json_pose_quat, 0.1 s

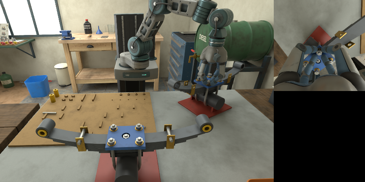R 521 372 166, 0 0 -100, -89 -45 0, 24, tips 0 -22 157, 22 0 157, 0 21 157, -22 0 157. Base. Camera 1216 36 487, -89 1 -46, 2 100 -2
{"arm": {"position": [0.521, 0.372, 0.166], "rotation": [0.000, 0.851, -0.525, 0.000], "gripper": 0.024, "thumb": [0.000, -0.022, 0.157], "index": [0.022, 0.000, 0.157], "middle": [0.000, 0.021, 0.157], "ring": [-0.022, 0.000, 0.157]}, "base": [0.000, 0.000, 0.000]}

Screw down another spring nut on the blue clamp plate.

{"arm": {"position": [0.521, 0.371, 0.166], "rotation": [0.000, 0.850, -0.527, 0.000], "gripper": 0.020, "thumb": [0.000, -0.018, 0.157], "index": [0.018, 0.000, 0.157], "middle": [0.000, 0.017, 0.157], "ring": [-0.017, 0.000, 0.157]}}
